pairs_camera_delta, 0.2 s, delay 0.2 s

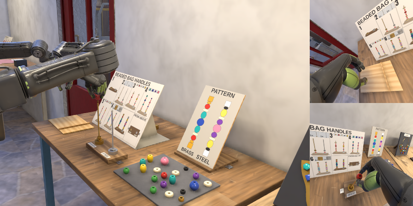R -235 -30 1230, -3 84 55, 100 2 2, 7, tips 15 32 124, 15 63 125, 7 45 64, -10 43 57, -22 41 52. L -444 -76 1476, -1 96 28, -60 22 -77, 25, tips 15 -27 125, 23 -67 125, 6 -66 126, -10 -40 66, -21 -39 60. Base. Camera 547, 2 -96 -27

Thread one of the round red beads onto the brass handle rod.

R: position x=+0 y=+9 z=+3 grip=-7 thumb thumb_x=+1 thumb_y=+7 thumb_z=-2 index index_x=+1 index_y=-8 index_z=-2 middle middle_x=+0 middle_y=+0 middle_z=+0 ring ring_x=+0 ring_y=+0 ring_z=-1 little little_x=+0 little_y=+0 little_z=+0 | L: position x=+0 y=+0 z=+0 grip=+1 thumb thumb_x=+0 thumb_y=+0 thumb_z=+0 index index_x=+0 index_y=+0 index_z=+0 middle middle_x=+0 middle_y=-1 middle_z=-1 ring ring_x=+0 ring_y=+0 ring_z=+0 little little_x=+1 little_y=+0 little_z=-1 | base forward=+0 left=+0 turn_left=+0.0
